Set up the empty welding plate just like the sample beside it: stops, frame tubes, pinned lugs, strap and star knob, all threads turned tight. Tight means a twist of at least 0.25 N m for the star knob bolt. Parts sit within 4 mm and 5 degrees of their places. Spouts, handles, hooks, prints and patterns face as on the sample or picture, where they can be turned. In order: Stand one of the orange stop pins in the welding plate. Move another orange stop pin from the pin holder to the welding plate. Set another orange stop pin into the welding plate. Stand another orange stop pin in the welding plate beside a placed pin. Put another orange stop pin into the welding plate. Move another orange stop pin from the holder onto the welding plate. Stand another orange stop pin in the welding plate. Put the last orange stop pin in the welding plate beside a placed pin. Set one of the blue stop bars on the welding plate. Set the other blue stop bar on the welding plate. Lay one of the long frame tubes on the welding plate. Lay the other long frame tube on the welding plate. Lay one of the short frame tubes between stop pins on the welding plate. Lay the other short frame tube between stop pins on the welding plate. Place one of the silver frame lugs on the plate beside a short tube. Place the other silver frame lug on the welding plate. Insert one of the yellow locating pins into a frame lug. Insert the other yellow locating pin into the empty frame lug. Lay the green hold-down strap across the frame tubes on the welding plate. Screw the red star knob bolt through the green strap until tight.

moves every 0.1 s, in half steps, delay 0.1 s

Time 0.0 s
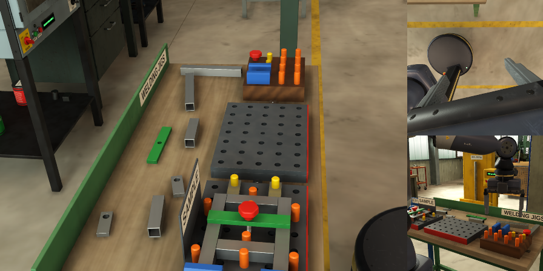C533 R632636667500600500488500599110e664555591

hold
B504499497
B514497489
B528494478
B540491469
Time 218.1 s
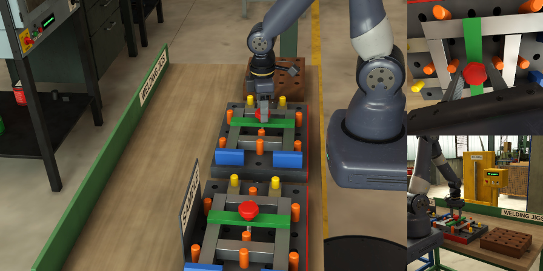C533 R528686560500600501506501400048e573557546

R502500501500494500500
R502500501500464500500
R500500500498430499500
R500500500498410499500
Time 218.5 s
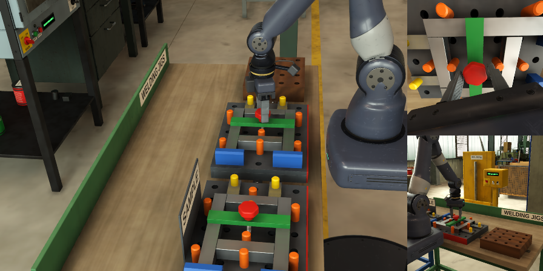C533 R528686560500600501524500403048e573557547

R502500501499402502500
R503500499499400502500
R500500500500400500500
R500500500500400500500
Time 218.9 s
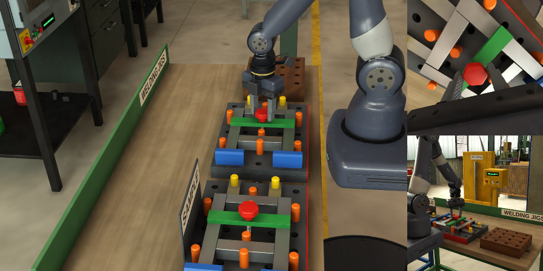C533 R528686559500600500583500445048e573557547

R502498501500400500500
R502498501500398500500
R500500500498400499500
R500500500498400499500
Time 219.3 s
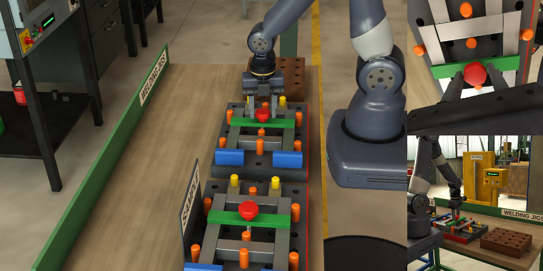C533 R528686559500600500598500518048e573557547

R502500501500400500500
R502500501500400500500
R500500500500398500500
R500500500500398500500
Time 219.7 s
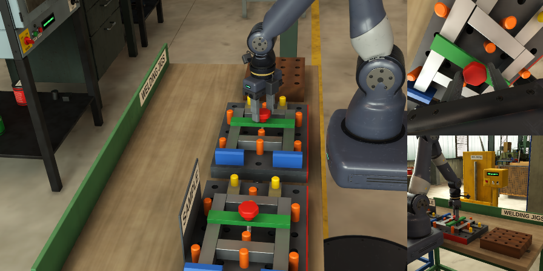C533 R528686559500600500559500581048e573557547

R502498501500400500500
R502498501498400499500
R502500501498400499500
R500500500500400500500
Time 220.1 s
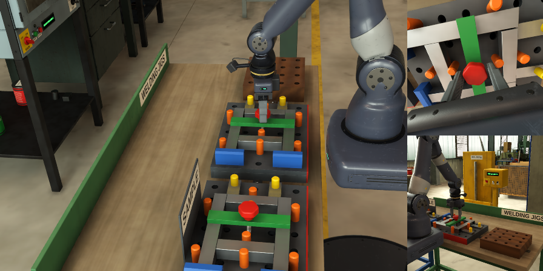C533 R528686559500600500486500599048e573557547

R500500500500400500500
R502500501500400500500
R502500501499400502500
R500498500499400502500
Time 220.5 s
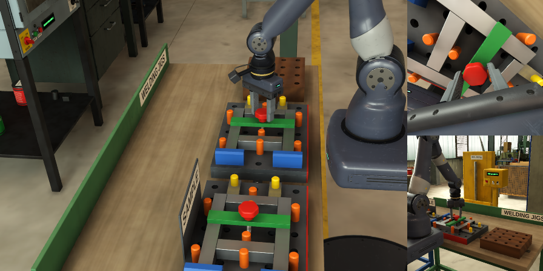C533 R528686560500600500422500562048e573557547

R500498500500400500500
R500500500500400500500
R502500501500400500500
R502500501500406500500
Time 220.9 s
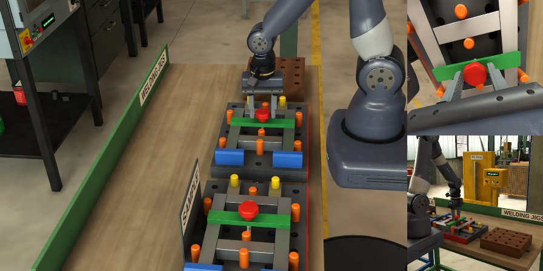C533 R528686559500600500400500491048e573557547

R502500501500416500500
R500500500500450500500
hold
hold
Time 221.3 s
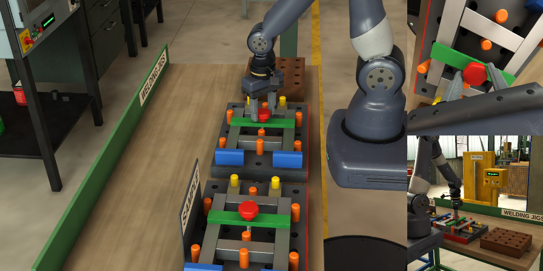C533 R528686559500600500416500445048e573557547

R502498501500500500482
hold
hold
R500500500
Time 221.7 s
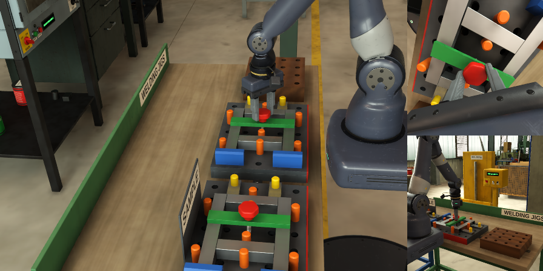C533 R528686559500600500417500444040e573557546

hold
hold
R500500500500540500500
R500500500500580500500
R500500500500596500500
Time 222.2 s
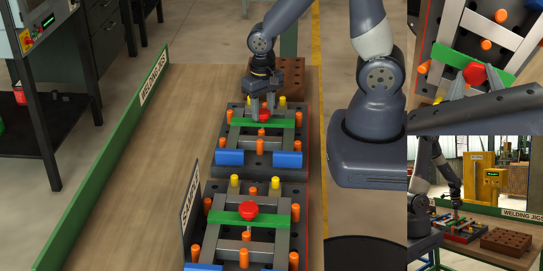C533 R528686559500600500411500455040e573557546

R500500500500602500500
R500500500500606500500
R500500500500606500500
R502500501500606500500
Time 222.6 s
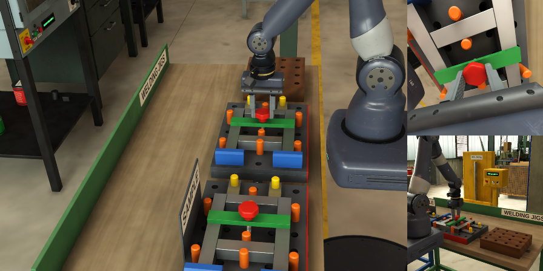C533 R528686559500600500408500539040e573557547

R502500501500606500500
R502500501500608500500
R502500501500608500500
R502500501501606498500
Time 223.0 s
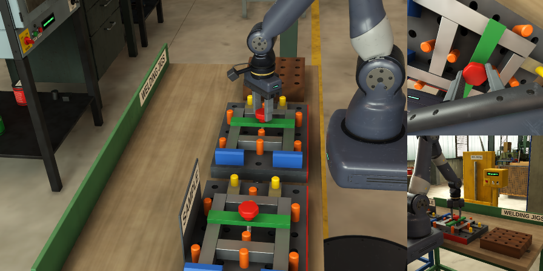C533 R528686560500600500466500594040e573557547

R500500500501606498500
R500500500500606500500
R500500500502608501500
R500500500503608499500
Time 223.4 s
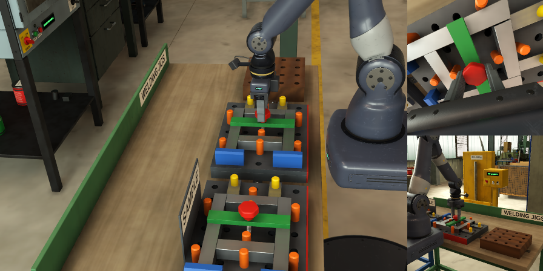C533 R528686560500600499544500590040e573557547

R501500498503608499500
R501500498501606498500
R501500498501606498500
R501500498501608498500
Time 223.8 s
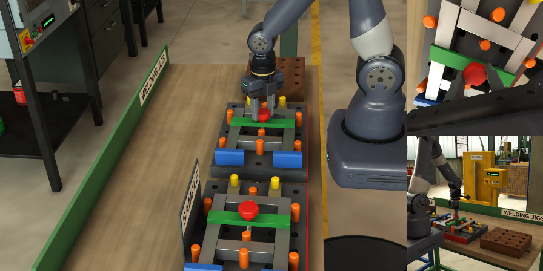C533 R528686560499600500595501530040e573557547

R501500498501606498500
R501500498499600497500
R500500500498588499500
R500500500500558500500
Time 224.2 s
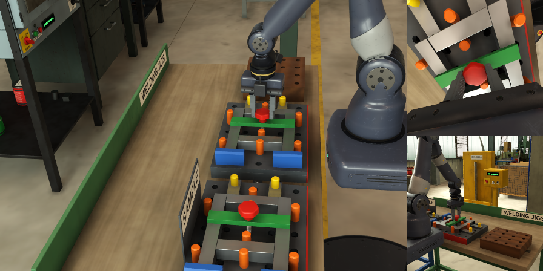C533 R528686560500600500593500464041e573557547

hold
hold
R502500501500506500500
R502500501500506500510
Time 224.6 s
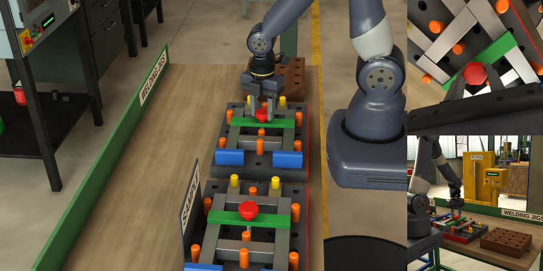C533 R528686559500600500582500443040e573557547

R502500501500506500506
hold
hold
R500496500
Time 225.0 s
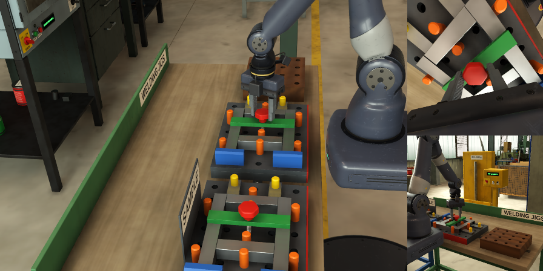C533 R528687559500600500581500441046e573557547

R500478500
R502458501500500500524
R504440512
R505430525
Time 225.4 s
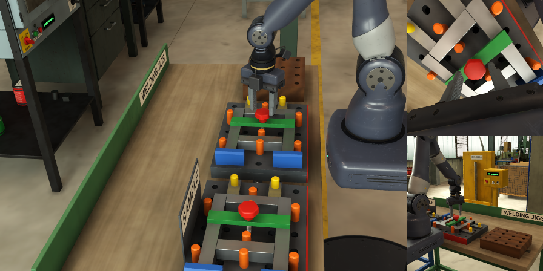C533 R528680560500600500581500441055e577555545

R507424543
R509422559
R513420568
R513424571
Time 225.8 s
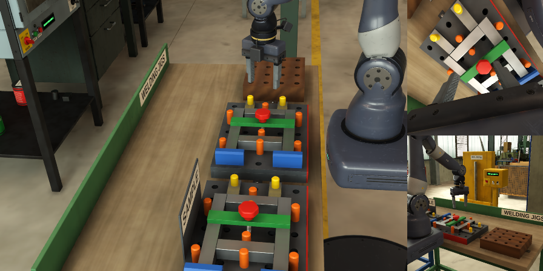C533 R530661572500600500581500441070e593553542

R513428571
R511430570
R510446554
R506464535
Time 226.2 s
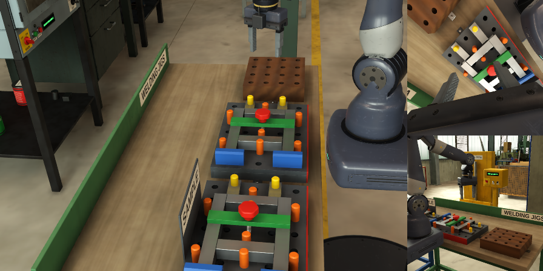C533 R532647586500600500581500441070e596552542

R502482518
hold
hold
hold
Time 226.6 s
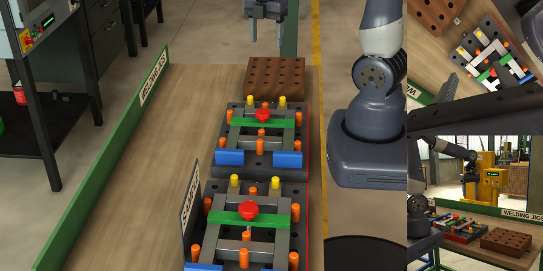C533 R533644589500600500581500441070e596552542

hold
hold
hold
hold
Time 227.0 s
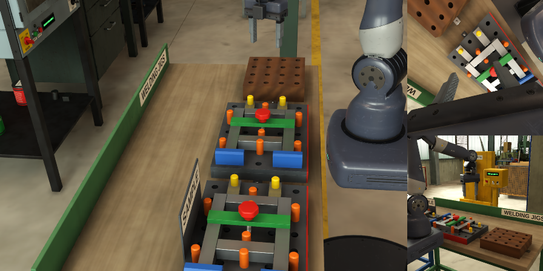C533 R533644589500600500581500441070e596552542

hold
hold
hold
hold
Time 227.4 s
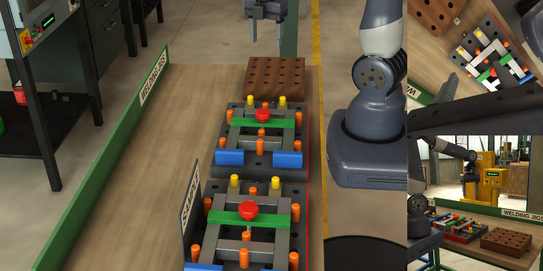C533 R533644589500600500581500441070e596552542

done
